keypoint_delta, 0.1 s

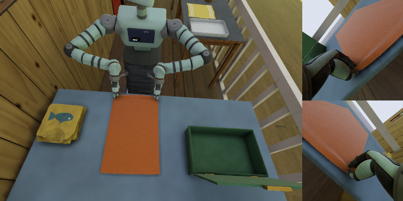R -189 882 592, 0 100 0, -4 0 -100, 3, tips 15 36 102, 19 51 105, 4 51 104. L 78 883 582, 0 100 0, 5 0 100, 1, tips 12 -35 102, 17 -49 104, 3 -50 104. Base. Camera 1697, 4 85 53, 100 -5 0

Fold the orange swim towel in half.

R500503500499500496499500505t500514494i498486495m501495499 L500502500501499495501499504t502485493i500512495m500505498 B500500500
